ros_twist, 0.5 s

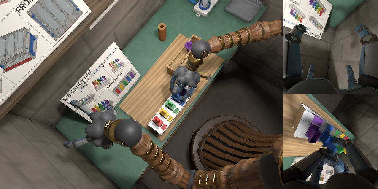R 485 162 164, -14 54 -83, -4 83 55, 0, tips 0 35 114, 22 -1 181, -1 -8 139, -18 4 179. L 565 575 423, 59 40 -71, -80 12 -59, 195, tips 0 110 179, 110 0 179, 0 -110 179, -110 0 179. Base. Camera 271 431 1211, 31 -11 -94, -63 -77 -11

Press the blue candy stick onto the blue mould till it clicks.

right_twist: {linear: {x: 0.000, y: 0.000, z: -0.036}, angular: {x: 0.00, y: 0.00, z: 0.00}}
right_gripper: {position: 0.000}
right_thumb: {thumb_x: 0.000, thumb_y: 0.000, thumb_z: 0.000}
right_index: {index_x: 0.009, index_y: 0.008, index_z: 0.002}
right_middle: {middle_x: 0.000, middle_y: 0.000, middle_z: 0.000}
right_ring: {ring_x: -0.025, ring_y: -0.011, ring_z: 0.011}
left_twist: {linear: {x: -0.001, y: -0.001, z: 0.001}, angular: {x: 0.00, y: 0.00, z: 0.00}}
left_gripper: {position: 0.195}
left_thumb: {thumb_x: 0.000, thumb_y: 0.000, thumb_z: 0.000}
left_index: {index_x: 0.000, index_y: 0.000, index_z: 0.000}
left_middle: {middle_x: 0.000, middle_y: 0.000, middle_z: 0.000}
left_ring: {ring_x: 0.000, ring_y: 0.000, ring_z: 0.000}
cmd_vel: {linear: {x: 0.000, y: 0.000}, angular: {z: 0.000}}
